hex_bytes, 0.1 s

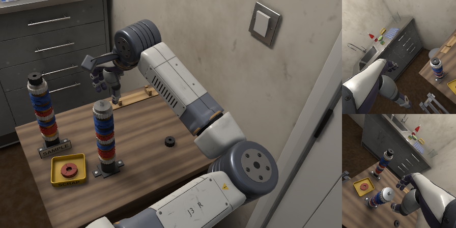R -121 522 623, 0 100 0, -65 0 76, 46, tips 15 16 124, 24 77 125, 6 78 125, -10 40 62, -22 39 55. L -456 410 606, 0 100 0, 25 0 -97, 96, tips 15 12 123, 21 -106 124, 4 -106 125, -13 -107 122, -28 -104 102. Base. Camera 828, 5 68 73, 100 -7 0

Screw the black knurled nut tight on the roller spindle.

7127E88157FF8018B284C8008008008008008008008008008017FE81180B80180C800800800800800800000800800800800800800800800800800800800800800800800800800
